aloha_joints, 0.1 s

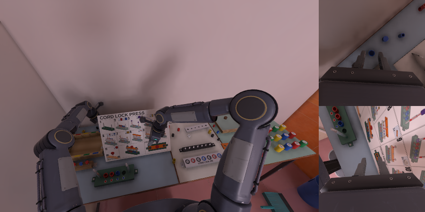R joints 0 31 25 107 -23 42 -37, 439 -31 160, 8 33 -94, 97 -26 -1, 32. L joints 16 69 16 33 -19 65 -54, 722 292 67, 24 -24 -94, -71 -71 0, 36. Torso joints 493. Base. Camera 58 -15 735, 76 -14 -64, -18 -98 0
[0.287, 1.198, 0.277, 0.581, -0.331, 1.128, -0.938, 0.32, -0.002, 0.547, 0.438, 1.874, -0.402, 0.728, -0.652, 0.29, 0.493, 0.000, 0.000, 0.000]

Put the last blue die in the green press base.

[0.294, 1.208, 0.276, 0.587, -0.332, 1.111, -0.943, 0.32, -0.003, 0.547, 0.438, 1.873, -0.402, 0.728, -0.652, 0.29, 0.493, 0.000, 0.000, 0.000]
